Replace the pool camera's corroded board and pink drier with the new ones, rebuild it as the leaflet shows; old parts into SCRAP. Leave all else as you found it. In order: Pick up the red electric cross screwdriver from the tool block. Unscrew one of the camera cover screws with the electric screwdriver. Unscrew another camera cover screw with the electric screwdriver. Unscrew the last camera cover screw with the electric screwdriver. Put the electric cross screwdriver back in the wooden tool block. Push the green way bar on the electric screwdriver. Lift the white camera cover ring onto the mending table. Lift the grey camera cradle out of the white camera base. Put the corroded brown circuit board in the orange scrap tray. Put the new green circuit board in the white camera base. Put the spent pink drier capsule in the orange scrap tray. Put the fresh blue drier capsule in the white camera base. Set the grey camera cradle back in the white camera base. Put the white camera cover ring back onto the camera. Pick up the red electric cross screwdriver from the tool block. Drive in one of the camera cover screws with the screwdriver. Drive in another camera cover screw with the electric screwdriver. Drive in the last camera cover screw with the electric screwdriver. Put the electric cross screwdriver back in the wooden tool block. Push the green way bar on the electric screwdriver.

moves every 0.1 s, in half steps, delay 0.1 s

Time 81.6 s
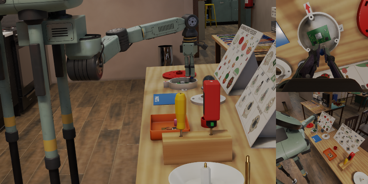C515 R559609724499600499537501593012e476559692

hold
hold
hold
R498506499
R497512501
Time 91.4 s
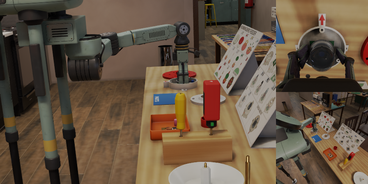C515 R549616724500600500504500600085e463562695

R500474500
R500452500
R500432500
R501428494500504500460
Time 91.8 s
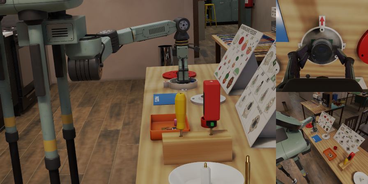C515 R549609724500600500504500600085e464560695

R514428466500530500460
R530440434500556500460
R545462405500566500460
R551482388501566503460e532476487
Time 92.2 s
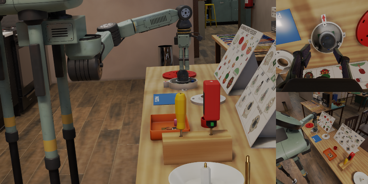C515 R553595715501600500530500596066e466553694

R550502390501568503460e536482487
R548510393500574500460
R552518386498578499500
R552522382497576501500
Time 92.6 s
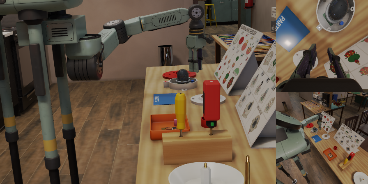C515 R563595692500600501573499569030e473549691

R556526377499578502500
R552526382500576500500
R550524390498570499500
R545520401498562499500
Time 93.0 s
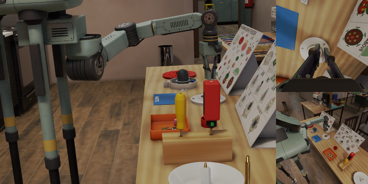C515 R575600668500600501598500520013e486552687

R529512438500538500500
R509504478
R498500499498502499500
R499500502
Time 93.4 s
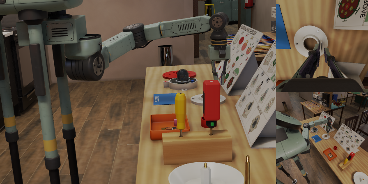C515 R580603657500600501600500497013e495554683

hold
hold
hold
R499512502
R497524501
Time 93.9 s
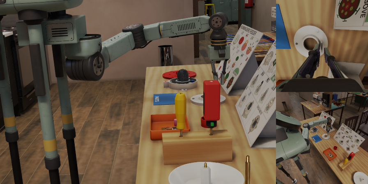C515 R580603657500600500600500497013e494554683

R498536499
R500540500
R502528501
hold
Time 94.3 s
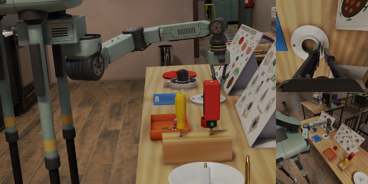C515 R579609657500600500600500497013e494557684

hold
R498500499500500500487
hold
hold
hold
